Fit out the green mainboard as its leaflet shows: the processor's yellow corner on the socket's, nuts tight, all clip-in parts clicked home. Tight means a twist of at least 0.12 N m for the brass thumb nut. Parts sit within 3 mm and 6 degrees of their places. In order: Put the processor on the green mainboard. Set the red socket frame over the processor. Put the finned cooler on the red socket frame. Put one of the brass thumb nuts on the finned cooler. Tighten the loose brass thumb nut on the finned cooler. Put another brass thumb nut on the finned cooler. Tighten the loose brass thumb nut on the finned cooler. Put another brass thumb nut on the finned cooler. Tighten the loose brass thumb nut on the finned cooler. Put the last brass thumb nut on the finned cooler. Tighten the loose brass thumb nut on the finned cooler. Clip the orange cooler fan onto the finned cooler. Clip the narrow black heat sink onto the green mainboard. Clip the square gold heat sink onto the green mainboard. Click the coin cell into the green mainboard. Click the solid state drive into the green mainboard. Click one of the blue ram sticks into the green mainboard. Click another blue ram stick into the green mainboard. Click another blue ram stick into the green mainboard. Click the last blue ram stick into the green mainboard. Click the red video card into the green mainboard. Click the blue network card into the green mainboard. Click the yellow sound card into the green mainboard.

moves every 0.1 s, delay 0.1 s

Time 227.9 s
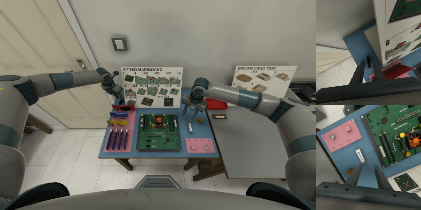C552 R554664354499600500418499558050e628592311 L428670399507598520594500466029e378572320 E500552

R556513504500517499500
R546512503500512499500
R534509503501507499500
R521506502
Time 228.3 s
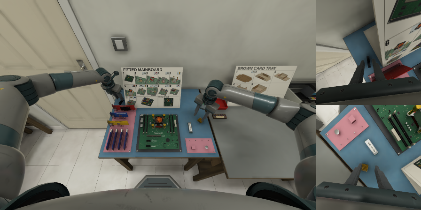C552 R573669356500600500432500573050e638590302 L428670399507598520594500466029e378572321 E500552

R510503500500502500500
R503500499500501500500
hold
hold
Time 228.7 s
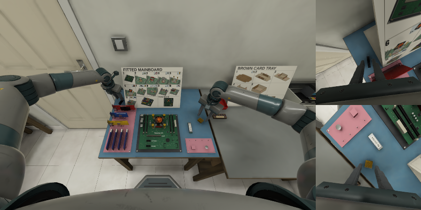C552 R578671356500600500434500575050e641590299 L428670399507598520594500466029e378572321 E500552

hold
hold
R499499500
hold
hold
R499499499
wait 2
L500506499
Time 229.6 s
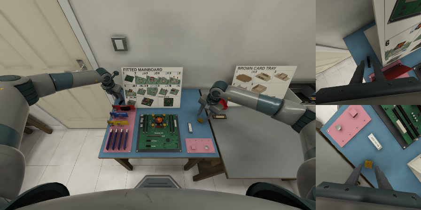C552 R578671356500600500434500575050e640590299 L428670399507598520594500466029e378572321 E500552

L499513499499501500500
L499518499
L500518499
L500517499
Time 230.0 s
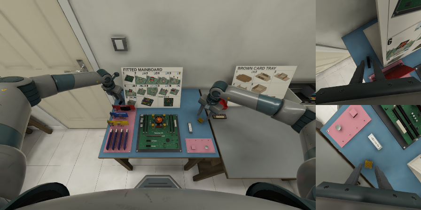C552 R578671356500600500434500575050e640590300 L428674399507598519594500465029e379574321 E500552

L500515498
L500510499
L500505499
hold
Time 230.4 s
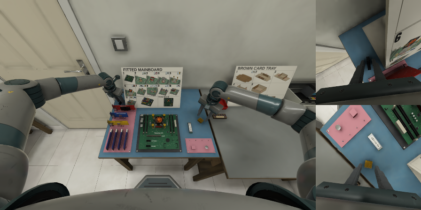C552 R578671356500600500434500575050e640590299 L428679399507598519594500465029e381577321 E500552

hold
hold
L500499499500500499471
hold
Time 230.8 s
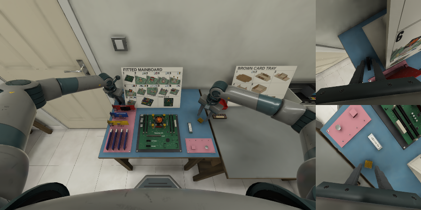C552 R578671356500600500434500575050e640590299 L428680399507598519594500465029e381577321 E500552

hold
hold
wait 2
L500487499
L500474497
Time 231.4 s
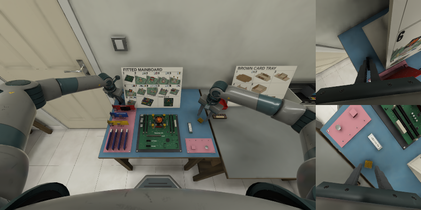C552 R578671356500600500434500575050e640590299 L428680399508598519594499465011e380577321 E500552

L502457491
L505448482
L512443473500498500500
L520444467500495500500
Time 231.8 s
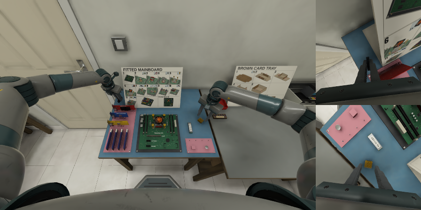C552 R578671356500600500434500575050e640590299 L429667396508598520594500465011e374569318 E500552

L530447465499486500500
L539453465499477500500
L548460467499467500500e519481518
L554467469499460500500
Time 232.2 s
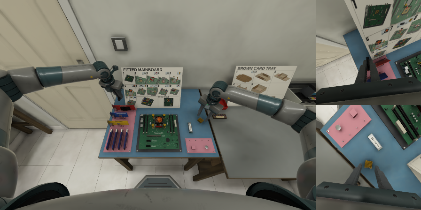C552 R578671356500600500434500575050e640590300 L437652387505598521597500477011e372563318 E500552

L558474472499455500500
L562480473499452500500
L564487475499449500500
L565493476500447500500
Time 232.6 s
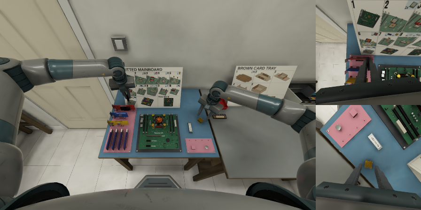C552 R578671356500600500434500575050e640590300 L455642378495598520597500524011e383559327 E500552

L566502477500446500500
L566508479500447500500
L565517480500448500500
L562525482501450500500
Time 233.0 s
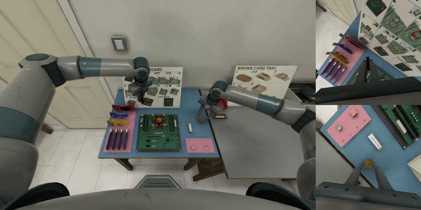C552 R578671356500600500434500575050e640590300 L476642370485598513566500575011e406563337 E500552

L556536484501453500500
L549545486501458499500
L536552490501469499500
L524553493501480499500
